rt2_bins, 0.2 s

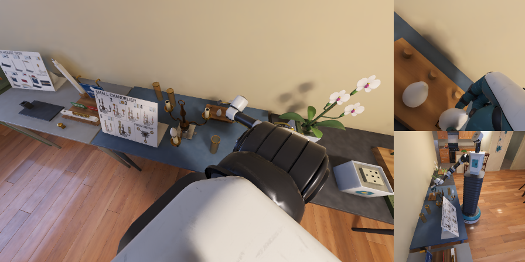R 324 -647 821, 0 0 -100, 61 -79 0, 15, tips 15 25 124, 15 67 125, 7 43 70, -10 40 61, -21 40 56. Base. Head -44 57. Camera 40 -55 1547, 39 -37 -84, -70 -72 0

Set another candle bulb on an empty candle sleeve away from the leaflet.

0 129 130 150 128 128 127 254 128 128 128 128 128 128 128 128 127 128 128 127 128 128 127 128 128 128 128 128
